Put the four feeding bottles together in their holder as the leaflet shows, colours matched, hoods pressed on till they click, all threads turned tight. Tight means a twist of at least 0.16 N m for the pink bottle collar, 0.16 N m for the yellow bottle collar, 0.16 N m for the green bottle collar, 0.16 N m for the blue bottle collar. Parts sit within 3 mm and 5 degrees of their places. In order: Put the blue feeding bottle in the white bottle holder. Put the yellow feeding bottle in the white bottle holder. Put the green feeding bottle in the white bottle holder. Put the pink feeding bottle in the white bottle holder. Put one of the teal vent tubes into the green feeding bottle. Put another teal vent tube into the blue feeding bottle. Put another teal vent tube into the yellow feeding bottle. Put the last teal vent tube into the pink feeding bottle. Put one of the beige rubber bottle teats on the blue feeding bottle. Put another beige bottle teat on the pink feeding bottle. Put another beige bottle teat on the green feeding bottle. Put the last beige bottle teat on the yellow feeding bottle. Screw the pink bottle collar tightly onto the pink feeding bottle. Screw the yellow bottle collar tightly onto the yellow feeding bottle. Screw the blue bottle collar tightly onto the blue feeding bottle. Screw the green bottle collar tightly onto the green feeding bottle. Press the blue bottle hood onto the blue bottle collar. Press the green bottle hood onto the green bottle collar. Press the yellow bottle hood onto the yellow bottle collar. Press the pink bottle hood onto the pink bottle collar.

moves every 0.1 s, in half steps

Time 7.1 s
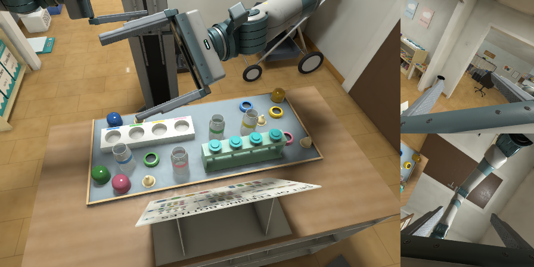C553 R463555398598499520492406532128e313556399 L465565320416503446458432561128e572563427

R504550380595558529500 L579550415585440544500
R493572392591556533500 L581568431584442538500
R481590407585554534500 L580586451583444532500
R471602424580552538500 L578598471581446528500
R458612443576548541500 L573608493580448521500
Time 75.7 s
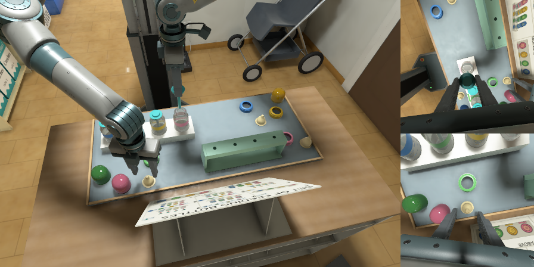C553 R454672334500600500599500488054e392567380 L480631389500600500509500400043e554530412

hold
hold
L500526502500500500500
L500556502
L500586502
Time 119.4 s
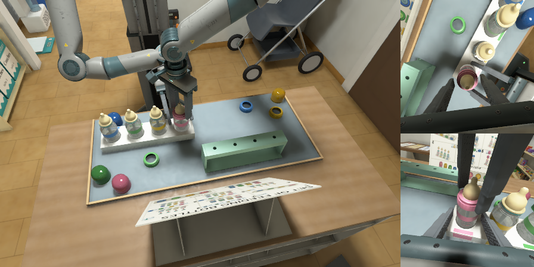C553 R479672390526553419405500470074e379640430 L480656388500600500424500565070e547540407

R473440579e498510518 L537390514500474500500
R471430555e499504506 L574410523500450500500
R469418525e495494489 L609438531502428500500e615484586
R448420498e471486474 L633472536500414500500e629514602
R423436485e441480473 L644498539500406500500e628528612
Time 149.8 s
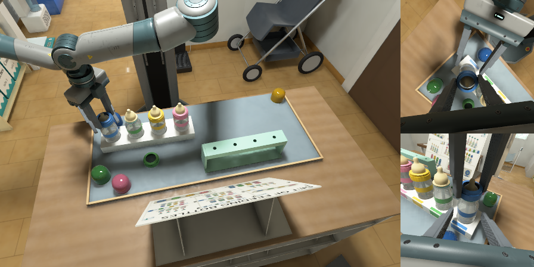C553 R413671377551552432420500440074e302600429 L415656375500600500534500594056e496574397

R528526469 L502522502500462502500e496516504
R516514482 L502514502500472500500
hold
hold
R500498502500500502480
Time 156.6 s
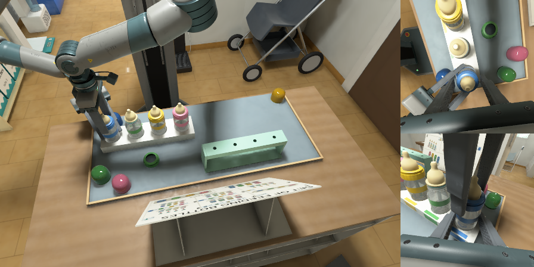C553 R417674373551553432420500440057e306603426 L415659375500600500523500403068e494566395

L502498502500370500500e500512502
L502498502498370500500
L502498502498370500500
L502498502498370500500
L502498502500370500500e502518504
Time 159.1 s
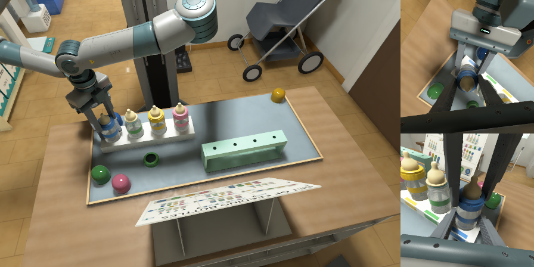C553 R417674373551553432420500440057e306603427 L415659375500600500548500588056e496575397

L502498502502592500500
L502498502502630500500e493480495
L502498504502638500500
L504498504500640500500
L504498504500640500500e495480495
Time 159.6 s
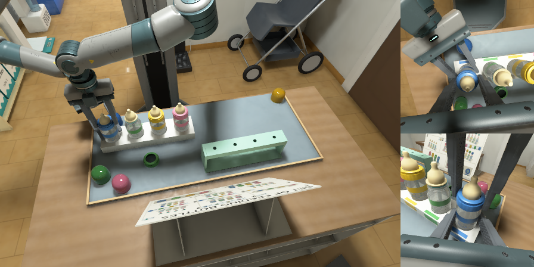C553 R417674373551553432420500440057e306603426 L415660375500600499599500515056e495571396

L504498504502640500500
L504500504502640498500
L502500502502640498500
L502498502500640498500e488484497
L504498502500640500500
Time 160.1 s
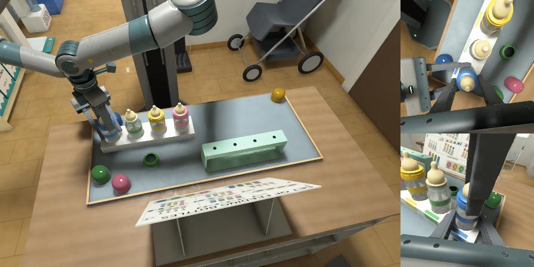C553 R417674373551553433420500440057e306603426 L415660375500600500563500422056e494568395

L504498504500640500500
L504498504502640500500e496490500
L504498504502640498500
L504498502500640498500
L502500504500640498500e492492499
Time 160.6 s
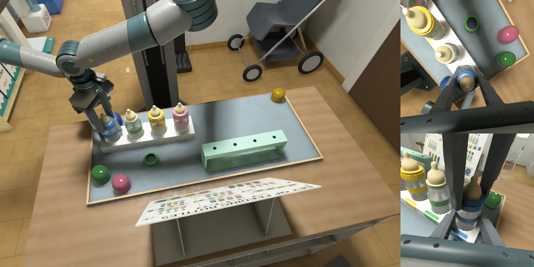C553 R417674373552553433420500440057e306602427 L415660375500600499465499406056e494565395

L504500504500640498500
L504500504500640498500e488486497
L504498502500642498500
L504498502500642498500
L504498502500640498500
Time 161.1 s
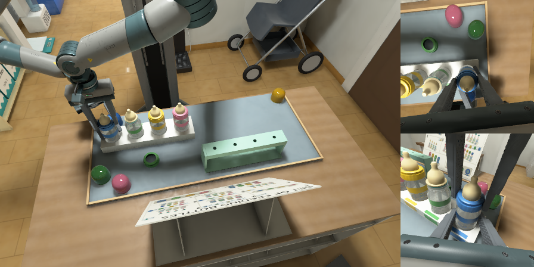C553 R417674373552553432420500440057e306603426 L415660375500600499401500483056e493563394

L504500502500640498500e492496501
L504500502500640498500
L504500502500634498500
L506500503500596498500
L504500502500552500500
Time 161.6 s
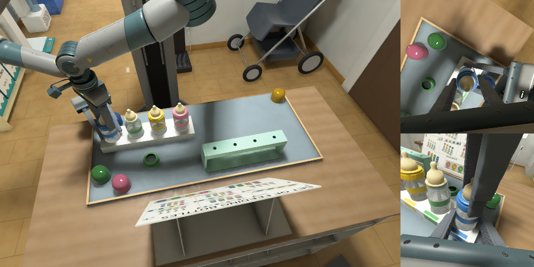C553 R417674373550553432420500440058e306603426 L415660375500600500425500566056e493562394

hold
hold
hold
R502498504500498500516 L504498502498502498514
hold
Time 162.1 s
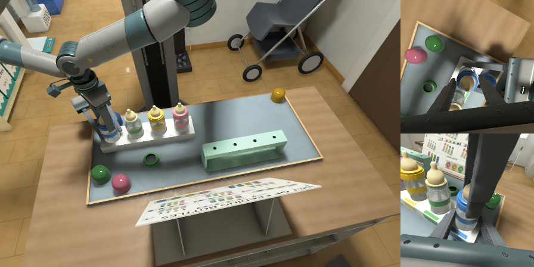C553 R417674373551553432420500440073e306603426 L415660375500600500428500569070e493562394

hold
L502498502500500500500
hold
hold
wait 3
L504498502e500498500
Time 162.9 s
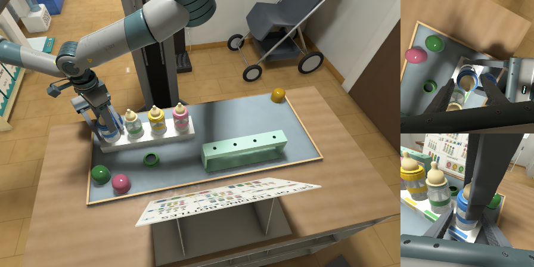C553 R417674373551553432420500440073e306602427 L415660375500600500428500569070e493562394

R504498502 Le500498500
hold
hold
hold
R483480526 L502466502
R466462548e459472523 L504432500500496500500
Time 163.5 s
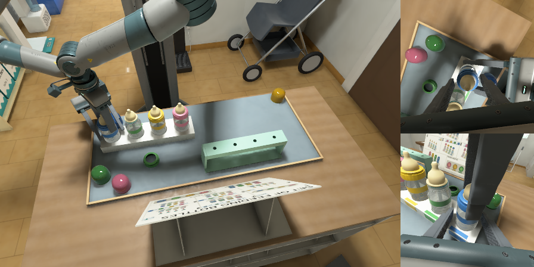C553 R417674374551553432420500440073e306602427 L416660375500600500428500569070e493561394

R452446567e443460536 L511394495500478500500e519432494
R455446573e447462538 L521384492500456500500e529424495
R479460578500506500500e474494533 L536400484500428500500e536434498
R512480584500512500500e509538523 L547430479500408500500e540456501
R552492589500524500500e559594511 L553464474500394500500e540478501
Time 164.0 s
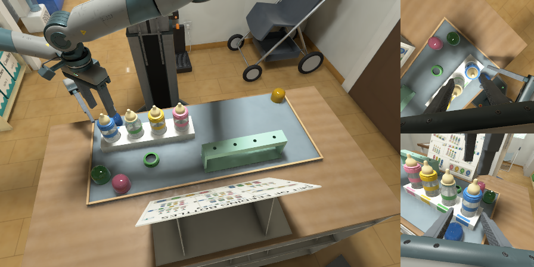C553 R409665389549553431419500442073e298599434 L420639373500600500408500539070e500547393

R577498586500532500500e602632508 L556484472500388500500e540490503
R595496551498538500500e639644496 L556500472500386500500e538500502
R600496510498540500500e657630486 L555512474500384500506e534506502
R592496469498534500500e646594473 L555522474500384500500e534512504
R574496452500526500500e618560470 L555530474500386500500e532518504
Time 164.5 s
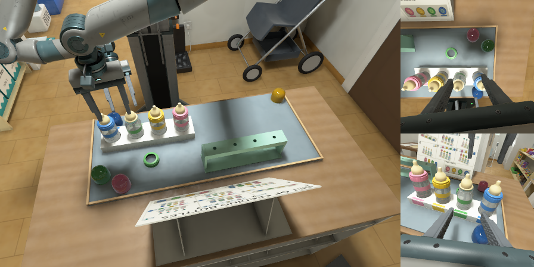C553 R428665397531553421407500464073e324625433 L432639366500600500410500457076e508546394

R545498461500516500500e571528476 L554538472500386500500e532522504
Re534510486 L554542472500386500500e528526505
L553550474500386500500e528530505
L553556476498386500500
L553568476498388500500
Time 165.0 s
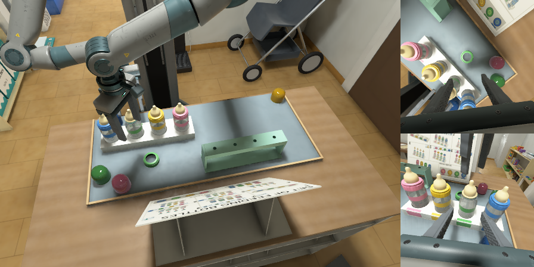C553 R433665392525553419404500471073e333629430 L443649360500600500472500404076e515551395

L553578474498390500500
L549598476500398500500e509568509
L543610479500410500500e495574507
L530608487500438500500
L517590494498466500500
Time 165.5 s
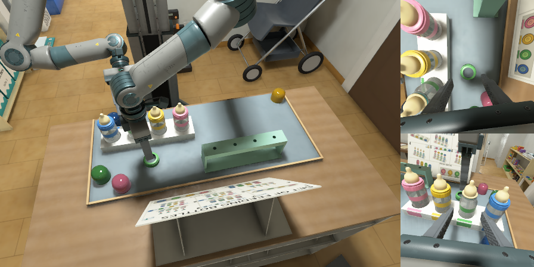C553 R433665392525553419404500470073e333629430 L453670355500600501542501409076e517565397

L506556499498488500500
L502526502
L500506502
R502498502
hold
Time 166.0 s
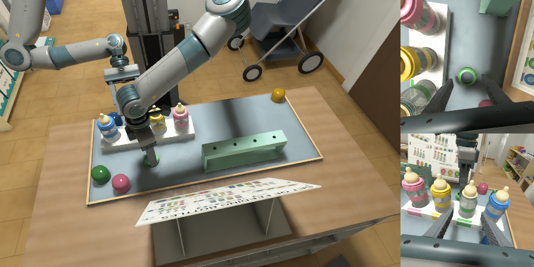C553 R433665392525553419404500470073e333629430 L453677354500600500547500412076e516570398

L502502502
L500522502
L500544502
L500552502
L502546502
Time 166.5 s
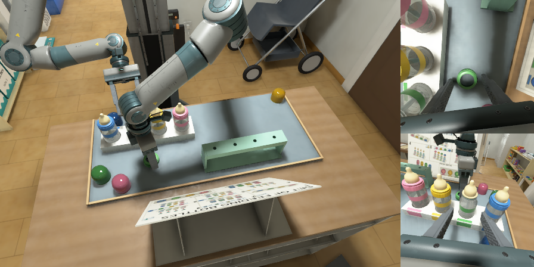C553 R433665392525553419404500470073e333629430 L453684354500600500547500412076e514575398

L502528502
hold
hold
L500498502500500500460
L500498502500500500460
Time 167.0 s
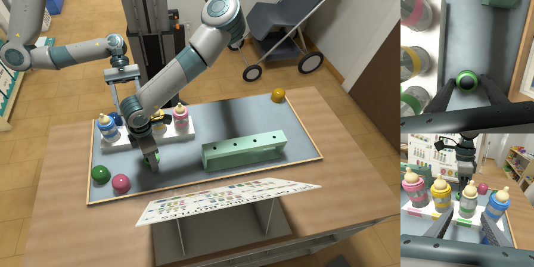C553 R433665392525553419404500470073e333629430 L453687354500600500547500412058e513578399

L500498502500500500460
L502498502500500500490
L502496502500500500490
L502496502500500500490
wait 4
L500466504498496500500e507476495
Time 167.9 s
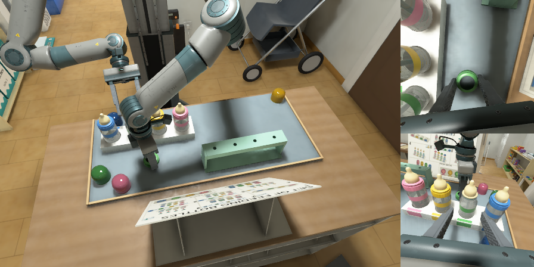C553 R433665392525553419404500470073e333629430 L453687354500600500547500412057e513578399

L497430506498492500500e515450490
L495386509500478500500e528420487
L492364519502462500500e528412487
L487356529502440500500e529410491
L479362538502422500500e519414492
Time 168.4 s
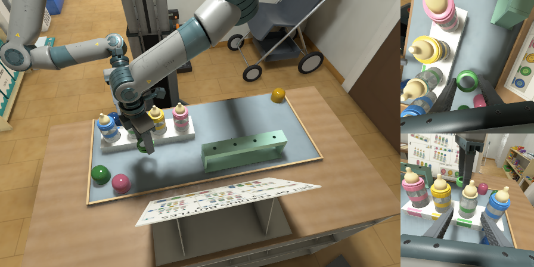C553 R433665392525553419404500470073e333629430 L451663357500600499567499426057e518562397

L475380545502404500500e513426495
L470396549502394500500e504438496
L470414551502388500500e500446498
L470430551502386500500e492458497
L470444551500386500500e492462499
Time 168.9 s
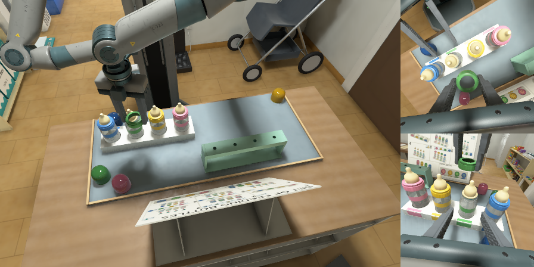C553 R433664392525553419404500470073e333629430 L445643367500600500600500496057e520548396

Re500498500 L468454553500384500500e488470499
L468464553500384500500e488476499
L468472551500384502500e484482496
Re500496500 L472488547500394502500e484494496
L477500542500408500500e482502496
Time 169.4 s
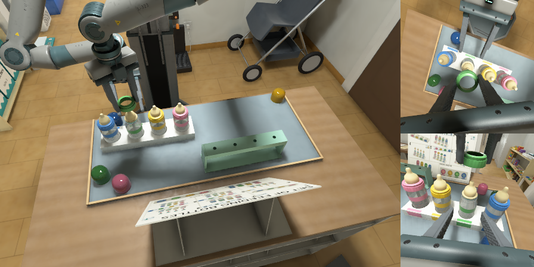C553 R433664392525553419404500471073e333628431 L438637377500600499570501571057e517542396

L484522530502438500500e484518496
Re500502496 L492532517502466500500e488524497
L497530506
L502516502500496502500
hold
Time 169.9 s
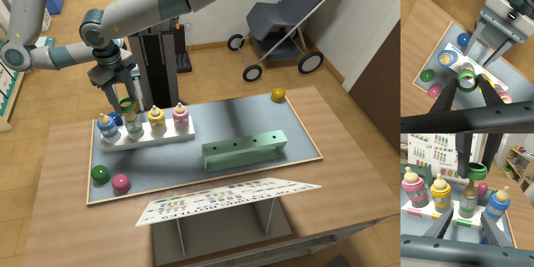C553 R433665392525553419404500470073e333629430 L436642380500600500554500584057e515545395

hold
hold
L502524504
R502502498 L502550504498496500500
R507514479 L502572504500486500500
